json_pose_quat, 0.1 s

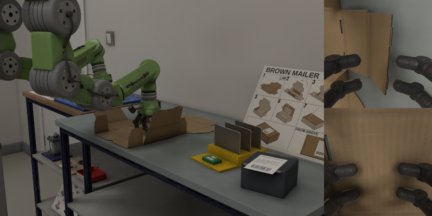R 514 -47 0, 1 0 -100, 0 100 0, 47, tips 18 -31 130, 18 31 130, -18 31 130, -18 -32 130. L 513 238 77, 1 -38 -93, 0 93 -38, 41, tips 18 29 131, 18 -29 131, -18 -29 131, -18 29 131. Base. Camera -387 -1193 462, 63 74 -23, 76 -64 -1
{"right": {"position": [0.514, -0.047, 0.000], "rotation": [0.006, 0.001, 1.000, 0.000], "gripper": 0.047, "thumb": [0.018, -0.031, 0.130], "index": [0.018, 0.031, 0.130], "middle": [-0.018, 0.031, 0.130], "ring": [-0.018, -0.032, 0.130]}, "left": {"position": [0.513, 0.238, 0.077], "rotation": [0.004, 0.000, 0.981, -0.192], "gripper": 0.041, "thumb": [0.018, 0.029, 0.131], "index": [0.018, -0.029, 0.131], "middle": [-0.018, -0.029, 0.131], "ring": [-0.018, 0.029, 0.131]}, "base": [0.000, 0.000, 0.000]}

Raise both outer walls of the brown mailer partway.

{"right": {"position": [0.513, -0.047, -0.011], "rotation": [0.000, 0.001, 1.000, 0.000], "gripper": 0.048, "thumb": [0.018, -0.031, 0.132], "index": [0.018, 0.033, 0.132], "middle": [-0.018, 0.033, 0.132], "ring": [-0.018, -0.031, 0.131]}, "left": {"position": [0.515, 0.238, 0.075], "rotation": [0.003, 0.000, 0.981, -0.193]}}
